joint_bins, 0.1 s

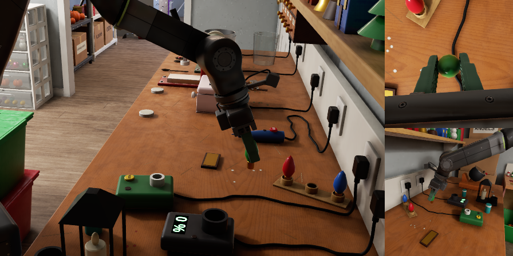R joints 26 41 74 -6 43 13, 600 -353 108, 31 -22 -93, -59 -81 0, 27. Torso joints 451. Camera -56 -940 512, 59 71 -38, 78 -63 4

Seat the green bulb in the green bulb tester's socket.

127 119 143 127 123 130 0 128
